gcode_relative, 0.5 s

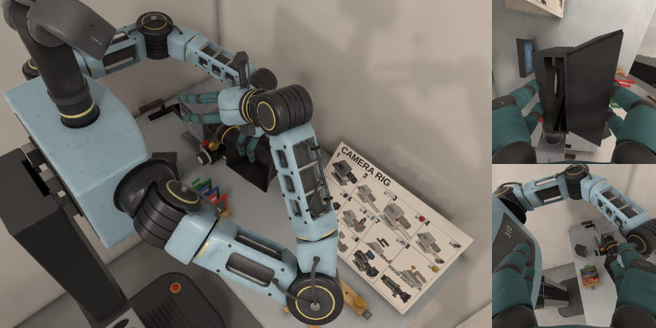R 282 -107 587, 4 84 -54, 96 -18 -22, 112, tips 19 -66 131, 19 66 131, -19 66 131, -19 -66 131. L 450 -54 281, 0 0 -100, -99 -13 0, 75, tips 19 42 130, 19 -49 131, -19 -49 131, -19 43 131. Base. Camera -53 -579 1113, 41 47 -78, 75 -66 0

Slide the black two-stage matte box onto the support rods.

T1 G91 G1 X-0.1 Y-0.4 Z0.0
T2 G91 G1 X14.9 Y-13.5 Z-11.4 A-0.1 B-0.4 C30.8 S60.3
